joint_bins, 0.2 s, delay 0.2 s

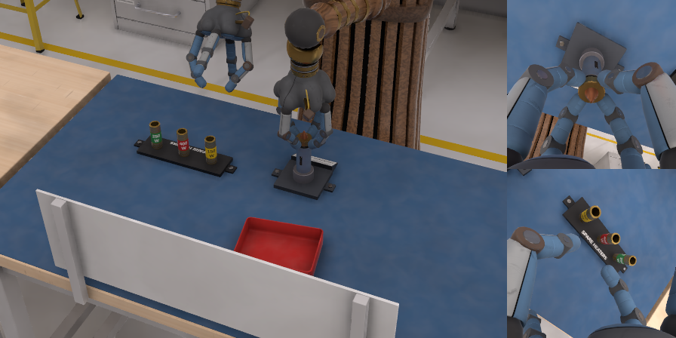R joints 95 46 -134 127 1 -68 146, 538 -247 169, 60 -1 -80, -1 -100 0, 47, tips 0 -33 179, 144 0 159, 0 33 179, -144 0 159. L joints -38 22 20 83 -8 -104 171, 641 -6 131, 0 0 -100, 89 -45 -1, 28, tips 0 24 177, 24 0 178, 0 -24 178, -24 0 178. Torso joints 678. Camera 2094 344 1307, -73 -24 -65, -29 96 -3

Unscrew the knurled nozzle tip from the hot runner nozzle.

128 128 128 128 128 128 128 60 128 128 128 128 128 128 128 128 128 128 128 128 130 128 125 127 128 128 114 41 128 132 129 132 128 130 128 124 130 124 128 130 128
